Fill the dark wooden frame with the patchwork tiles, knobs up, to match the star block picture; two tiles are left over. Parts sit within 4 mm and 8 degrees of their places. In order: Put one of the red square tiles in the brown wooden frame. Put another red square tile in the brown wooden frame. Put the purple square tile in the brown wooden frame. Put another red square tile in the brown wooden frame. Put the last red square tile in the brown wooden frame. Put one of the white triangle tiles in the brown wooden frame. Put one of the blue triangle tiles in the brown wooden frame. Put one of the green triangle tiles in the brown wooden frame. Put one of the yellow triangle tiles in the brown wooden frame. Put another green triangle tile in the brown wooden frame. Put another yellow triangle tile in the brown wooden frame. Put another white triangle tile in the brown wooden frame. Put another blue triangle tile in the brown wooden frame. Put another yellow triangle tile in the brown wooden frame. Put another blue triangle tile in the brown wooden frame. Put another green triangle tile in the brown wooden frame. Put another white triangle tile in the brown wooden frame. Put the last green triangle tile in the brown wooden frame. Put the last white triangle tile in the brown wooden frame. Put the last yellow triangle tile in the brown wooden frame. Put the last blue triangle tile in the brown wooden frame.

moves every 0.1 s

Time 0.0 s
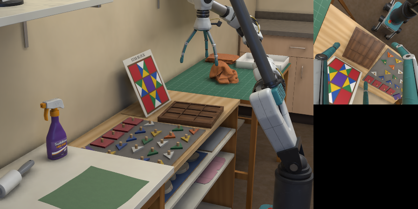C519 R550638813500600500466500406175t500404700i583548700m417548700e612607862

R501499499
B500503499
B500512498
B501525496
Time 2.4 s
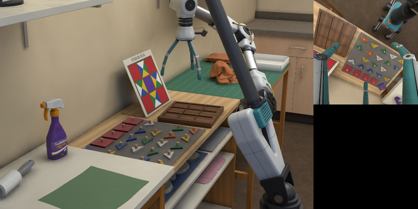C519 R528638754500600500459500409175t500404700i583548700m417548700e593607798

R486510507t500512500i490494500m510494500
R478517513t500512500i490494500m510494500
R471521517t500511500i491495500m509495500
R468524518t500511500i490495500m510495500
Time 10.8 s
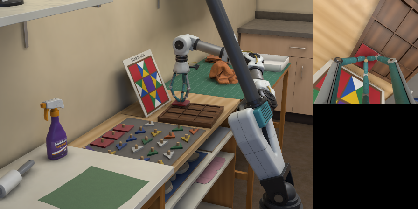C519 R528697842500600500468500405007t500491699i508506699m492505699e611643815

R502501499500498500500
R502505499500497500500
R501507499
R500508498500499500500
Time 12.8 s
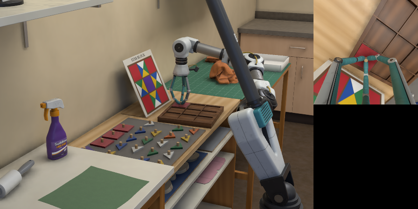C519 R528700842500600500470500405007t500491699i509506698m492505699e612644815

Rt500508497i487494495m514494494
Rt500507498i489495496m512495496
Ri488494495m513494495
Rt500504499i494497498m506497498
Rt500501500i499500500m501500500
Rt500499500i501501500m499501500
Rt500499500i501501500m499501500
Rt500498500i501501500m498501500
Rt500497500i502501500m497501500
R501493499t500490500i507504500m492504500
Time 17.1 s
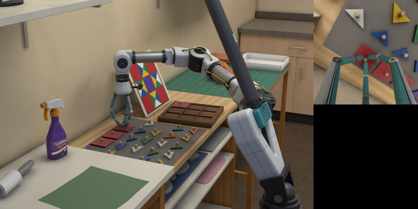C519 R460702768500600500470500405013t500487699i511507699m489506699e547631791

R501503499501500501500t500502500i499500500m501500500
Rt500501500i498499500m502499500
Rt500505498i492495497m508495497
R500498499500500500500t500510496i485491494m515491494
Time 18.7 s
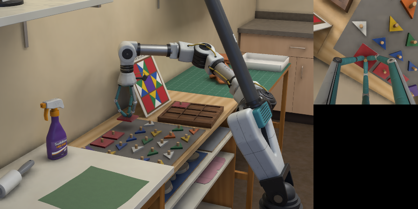C519 R466691773500600500470500405007t500489699i508505699m492505699e554627794

R557492535
R559497536500498499500
R559498536500498499500t500509497i489493495m512493495
R559499536500498499500
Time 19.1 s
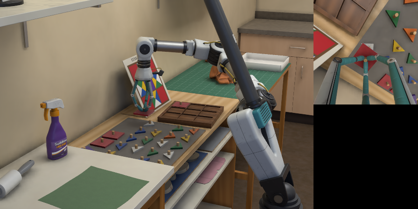C519 R482689783499600500471500404007t500489699i508505699m492505699e572628804

R559498536500498499500
R558500535500498499500t500507497i490494496m510494496e555515518
R558502535500498499500e555516515
R551508531
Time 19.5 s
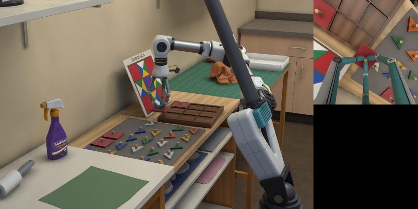C519 R502689796499600500474500404007t500489698i508505699m492505699e592632811

R540515523
R525520514
R512519506
R505512502
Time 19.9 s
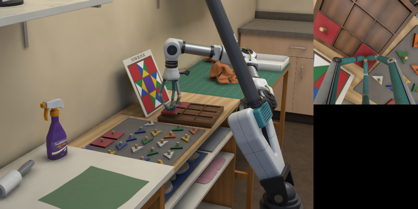C519 R515695804500600500474500403007t500489698i508505699m492505699e602638813

R502505499
R501501499
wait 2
R500499499
R500500499500499500500
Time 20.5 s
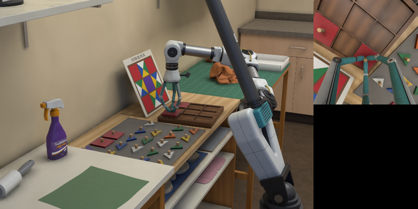C519 R515697804500600500474500403007t500489698i508505699m492505699e603639814

R500503499
R500506499
R500507499
R500506499
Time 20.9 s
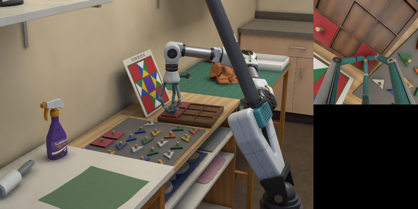C519 R515699804500600500475500403007t500489698i508505699m492505699e603639814

hold
hold
hold
hold
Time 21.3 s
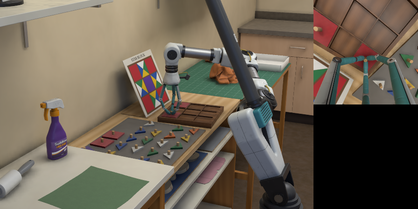C519 R515700804500600500475500403007t500489698i508505699m492505699e603640814

Rt500505499i493496497m507495497
Rt500502500i497499499m503498499
Rt500499500i501500500m499500500
Ri501501500m499501500
R501498498t500498499i502501500m498501500
R501496498t500498500i502501500m498501500
R501489498t500494500i506504500m494504500
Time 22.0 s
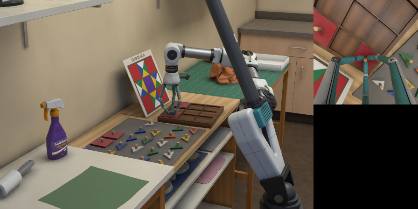C519 R515700804500600500475500403013t500486698i511506699m489506699e603640814

R499480497t500490501i510506500m490506500
R490473487t500492501
R480472475t500495501i506503501
R468478462e462480491
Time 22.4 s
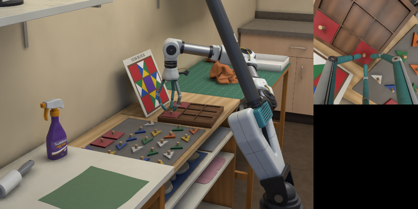C519 R512693801500600500475500403034t500477699i520512699m480512699e599637813

R461486454e455479488
R457493449e451479485
R456497447e447484483
R455498447e447488481
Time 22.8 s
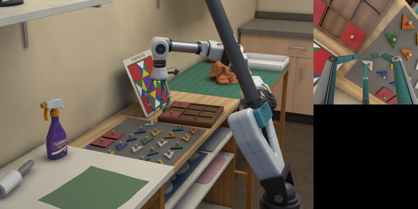C519 R499690786501600500475500403035t500476699i521512700m479512699e584629808

R456498447e448489479
R456499447
R456500448
R456498447
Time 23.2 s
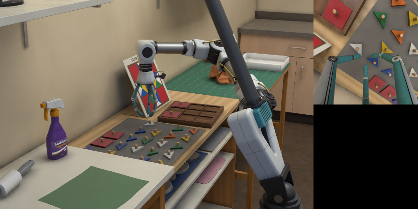C519 R484690769501600500475500403035t500476699i521512700m479512699e567625801

R456499447
R455499447
R456499447
R456498447
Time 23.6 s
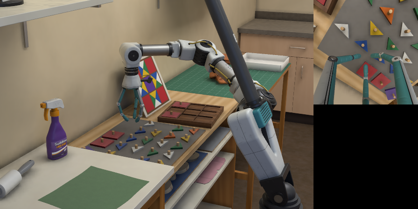C519 R471690754501600500475500403035t500476699i521512700m479512699e550623789

R456499447
R456499447e454502452
R456499447
R456499447
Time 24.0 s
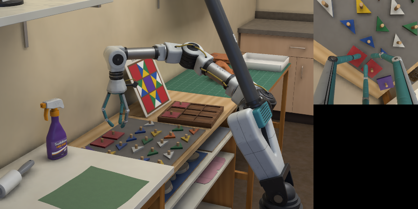C519 R456690737501600500475500403035t500476699i521512700m479512699e535623774

R456498447
R456499447
R456500447
R456502448
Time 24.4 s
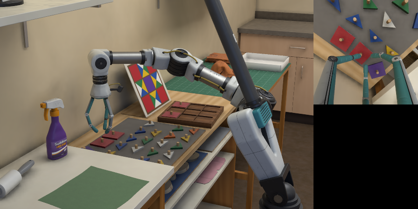C519 R442690720501600500475500403035t500476699i521512700m479512699e521627753

R458507450501500501500
R465513457
R474519467
R485518480
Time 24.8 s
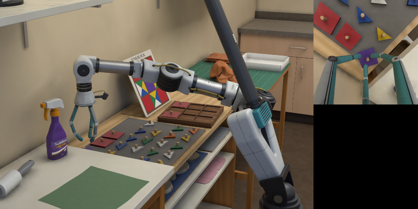C519 R428693704501600500475500403035t500476699i521512700m479512699e512637727

R494515491
hold
R502504499
hold
